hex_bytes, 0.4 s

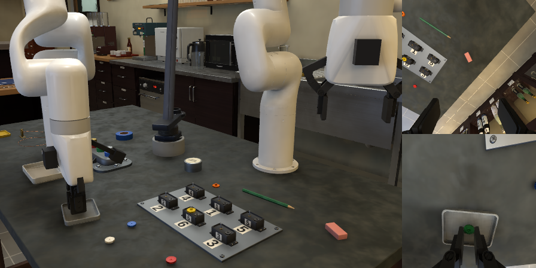R -263 354 733, -2 100 -1, 50 0 -86, 17. L 248 143 608, 0 100 0, 98 0 -21, 89. Camera 390, 0 28 96, 100 1 0

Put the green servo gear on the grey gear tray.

8037FE850800800800FFF8007FF800800800800000
